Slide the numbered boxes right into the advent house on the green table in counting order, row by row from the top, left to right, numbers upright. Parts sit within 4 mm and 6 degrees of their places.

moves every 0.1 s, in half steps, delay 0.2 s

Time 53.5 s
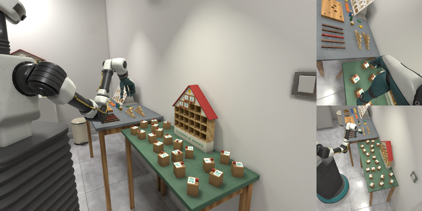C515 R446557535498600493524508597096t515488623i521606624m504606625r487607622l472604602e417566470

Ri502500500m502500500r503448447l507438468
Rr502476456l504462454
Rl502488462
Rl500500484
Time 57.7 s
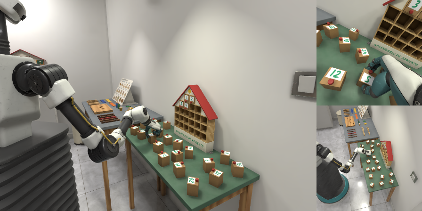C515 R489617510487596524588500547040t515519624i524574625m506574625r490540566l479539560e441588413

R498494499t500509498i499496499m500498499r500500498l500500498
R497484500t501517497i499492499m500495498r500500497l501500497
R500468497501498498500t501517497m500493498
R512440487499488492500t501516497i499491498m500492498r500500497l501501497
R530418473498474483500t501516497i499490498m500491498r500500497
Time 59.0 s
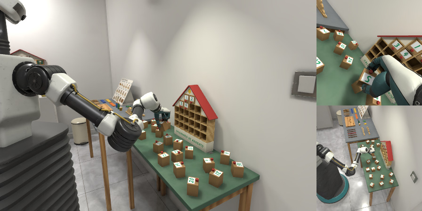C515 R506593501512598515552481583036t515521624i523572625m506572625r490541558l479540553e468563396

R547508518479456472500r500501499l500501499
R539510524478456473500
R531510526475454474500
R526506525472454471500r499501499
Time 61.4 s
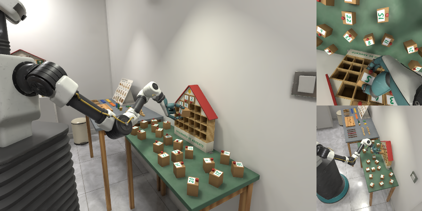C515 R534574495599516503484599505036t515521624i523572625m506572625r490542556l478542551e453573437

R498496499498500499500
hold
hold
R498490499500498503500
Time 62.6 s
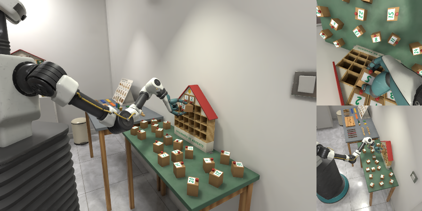C515 R538569497599516507485599494036t515521624i524572625m506572625r490543556l478542551e454569441

R520504497508482483500
R522508497509480482500
R521506498509482484500
R513502500
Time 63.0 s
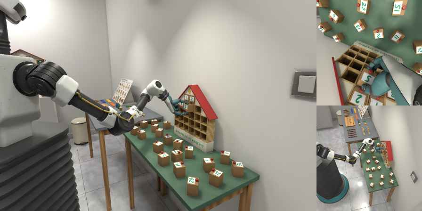C515 R542569499598508515492600497036t515521624i524573626m507573625r490543556l478542551e455570438

R503498500502494497500
R500496500501498498500
hold
hold
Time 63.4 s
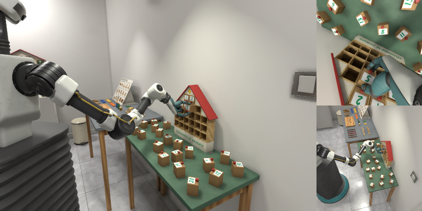C515 R544570499598503522497600500036t516522624i524573626m506573625r490543556l478542551e457571432

Rt500508499i499495499m499496499
R498498499t501500500i500500501m500499500
R497500500t500498500i500502500m500502500
R497500500t500496500i500504500m500504500
R497500498t499495500i500506499m500506500r500499502l500499501
R495500496t499494500i500505499m500504500r500500504l501497503
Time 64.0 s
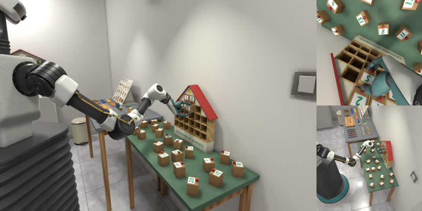C515 R544571499598502522498600500039t516520624i524574626m506574626r490543556l478542551e456572432

R486500492i500502500r500499504l501498505
R474498485498500503500t499495500l501499503
R463496480495500506500t499498500r500497504l500500502
R458494479494500511500t500501500r500498505l500500502
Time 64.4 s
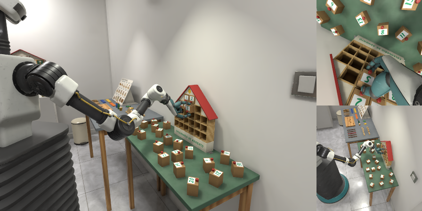C515 R543572499598502522498600500049t515515624i524580625m506579625r490543560l479539554e456572431

R468508483493500512500
R484522491493500512500
R511526506496500509500r500500501l501500502
R530516517r500500501
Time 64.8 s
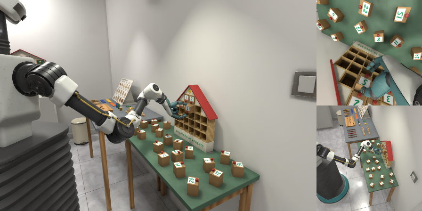C515 R536573495597510522491599496050t515514624i524579626m506579625r490540565l478539557e456574427

R540504523
R540498520l500500501
R529496514l500500501
R517496508
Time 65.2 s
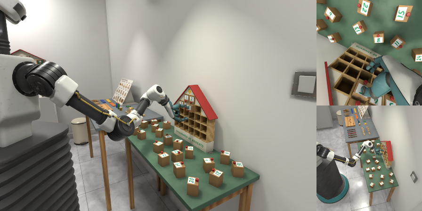C515 R541577498597514522487599494050t515514624i524579626m506579625r490540566l479539559e456572432

hold
R504496501
hold
Rt498499501
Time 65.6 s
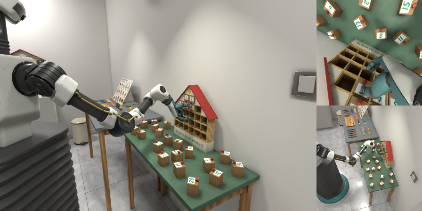C515 R545577500597513522488599495048t516516624i524579626m506579625r490540566l479539559e456570436

hold
R498496499
R492496494
R480494487
R466490482t498499500
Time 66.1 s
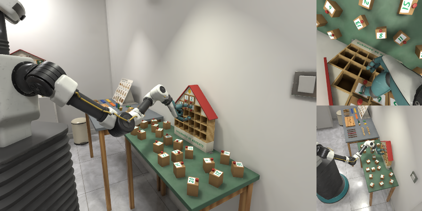C515 R545577500597513522488599495049t516516625i524579626m506579625r490540566l479539559e456570435

R457472470506504499500t500498500i499501500m500502500
R458446453518512496500
R462418441529518494500m500501500
R465400436536522495500
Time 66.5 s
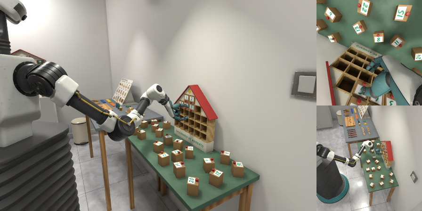C515 R539574496597512521488599497051t514514625i524579626m506580625r490540566l479539559e457572430

R469396442536520495500
R472404451532516497500
R476428465522512497500
R486460482511506498500
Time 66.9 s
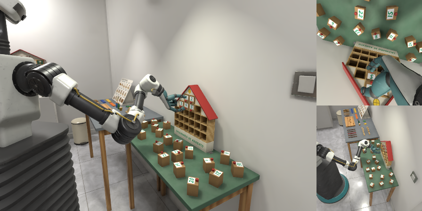C515 R533556484599505510493598521052t514513625i523580626m506581625r490540566l479539559e465567414

hold
hold
hold
B500499500
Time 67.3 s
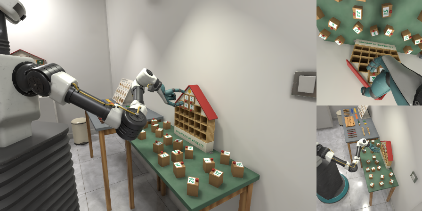C515 R531550480600504507494596528052t514513625i523580626m506581625r490540566l479539559e472559406

B503492495
B508478487
B512463478
B515452473
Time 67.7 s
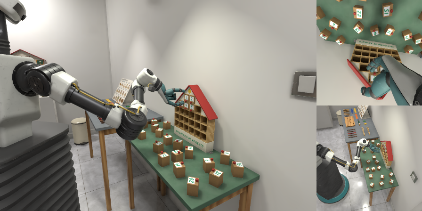C515 R534548478600503505495596528052t514513625i523580626m506581625r490540566l479539559e476559405

B516448470
B515453472
B512465479
B507480488
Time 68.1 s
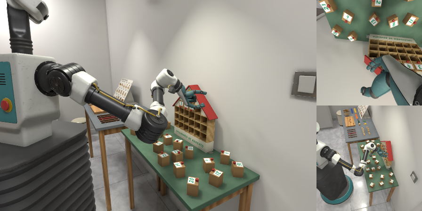C515 R564551464600505497496596528052t514513625i523580626m506581625r490540566l479539559e496558396

hold
hold
hold
hold
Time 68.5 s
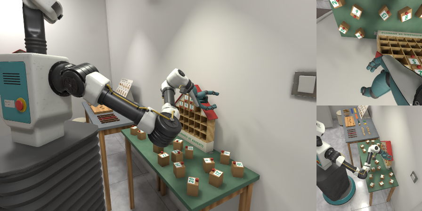C515 R567549460600504495498596529052t514513625i523580626m506581625r490540566l479539559e501559394

hold
hold
hold
hold
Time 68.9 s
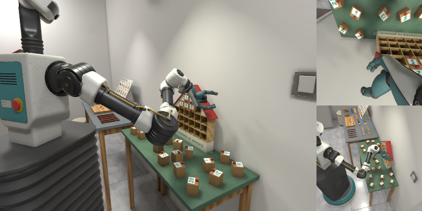C515 R568550460600504495497596529052t514513625i523580626m506581625r490540566l479539559e500559394

hold
hold
hold
R496496507508500509500
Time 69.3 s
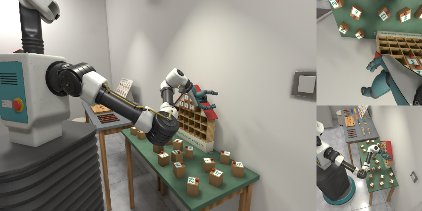C515 R568550460600504495498596529052t514513625i523580626m506581625r490540566l479539559e500559394

R492494514516500521500
R493490524525502533500
R497494529529502542500
R510498527533502547500
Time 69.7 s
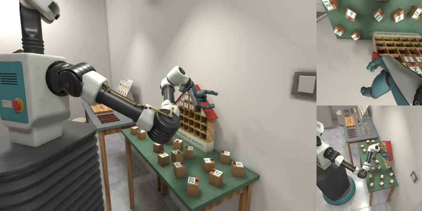C515 R567550462599513495489593535052t514513625i523580626m506581625r490540566l479539559e502557394

R521506515532504549500
R540522491529514545500
R553540468525526537500
R560558449518536524500
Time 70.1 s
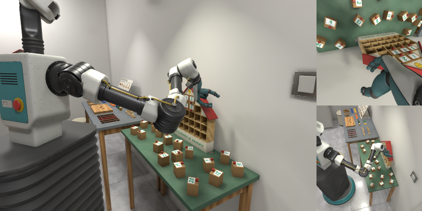C515 R570552466590543498464577553052t514513625i523580626m506581625r490540566l479539559e506547394

R557570443512542512500
R547580439510548506500
R533588443513552505500
R518584450516552509500
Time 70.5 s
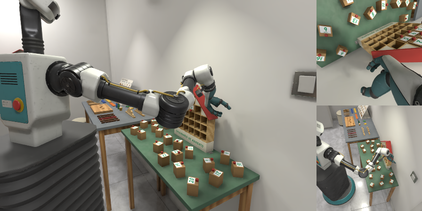C515 R581565456580557483469564570052t514513625i523580626m506581625r490540566l479539559e508540387

R505578459520552514500
R498568468525552517500
R494556478529550517500
R493550489533546515500
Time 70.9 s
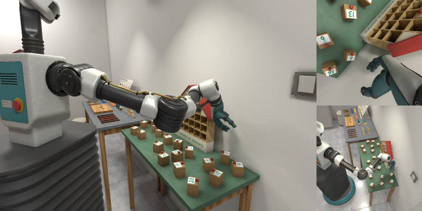C515 R585582446566566464492554584052t514513625i523580626m506581625r490540566l479539559e507542384

R494548499536544514500
R494550506540542514500
R493552512543540514500
R497550512545536515500
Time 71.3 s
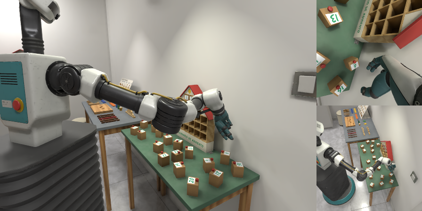C515 R583594445546580462516534593052t514513625i523580626m506581625r490540566l479539559e506542381

R501548514547534516500
R507540508540528514500
R506530506533520510500
R503514502520512505500
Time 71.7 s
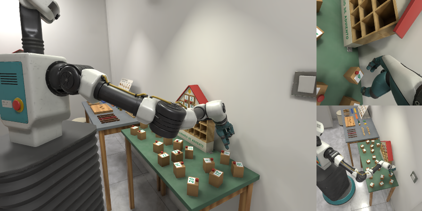C515 R583606448528594482538507592052t514513625i523580626m506581625r490540566l479539559e504546379

R498504499
hold
hold
hold
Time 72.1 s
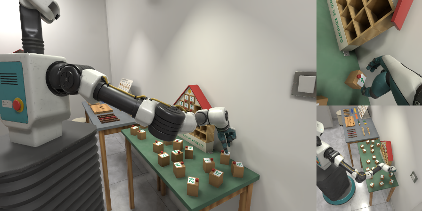C515 R584608449525596489543499590052t514513625i523580626m506581625r490540566l479539559e503547379

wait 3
R497496498
hold
hold
R492514498
R489534496
R490546497
R495542497t501506500i500495500m500495500
R496530500
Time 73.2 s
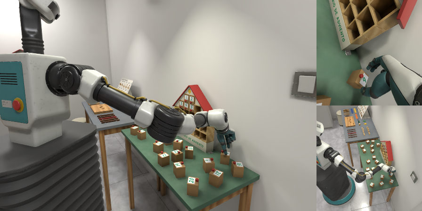C515 R583612448525596489543500590052t514513625i523580626m506581625r490540566l479539559e502549379

R496516500i500495500m500495500
R498504499t500501500i500494500m500495500
R497502498i500498500m500499500
Rt501508498i500496499m500497499r500500499l500500499
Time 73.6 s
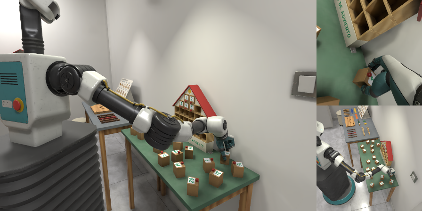C515 R583618448525596489543499590044t515517625i523576626m506576625r490540566l479539559e500556382

R497496498t501516497i500494498m500495498r500500497l501500497
R497484498t502520496i499491498m500492498
R497470498498502499500r500500497l501501497
R494460494497510494500i499490499r500500497l501501497
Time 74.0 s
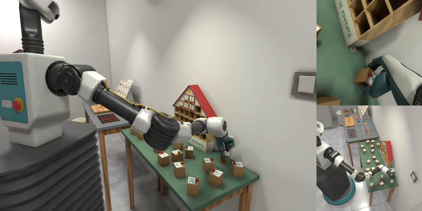C515 R583619448525596489543500590041t515518624i524574625m506575625r490540564l479539558e500555382

R489456491495518485500m499492498
R484448495489520475500r500500497l500500498
R482436499483520465500
R485430498478518455500m500492498r500501497l500500498
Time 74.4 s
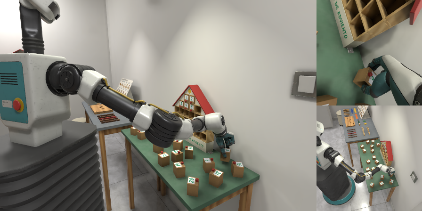C515 R582613447528595485548500588040t515519624i523574626m506575625r490540561l479540555e501551378

R488432493473512447500
R479450488473502443500
R465470489475492444500i499491498r500501498l500501499
R443484499478480446500
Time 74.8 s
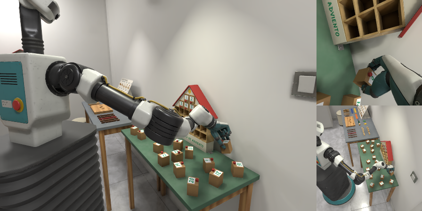C515 R581599446554577467557495582040t515519624i523574626m506574625r490541558l479540552e500550373

R427484518482470448500
R413480535484462451500r499501499l500501499
R409474549485458454500
R406466561487456455500
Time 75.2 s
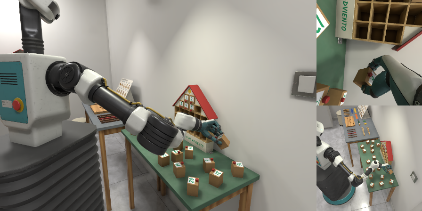C515 R572595446579552467545489589040t515519624i523574626m506574625r490541557l478541552e496554368

R410460568488456456500
R419454575487454458500
R435448580489454459500
R449442584492452458500
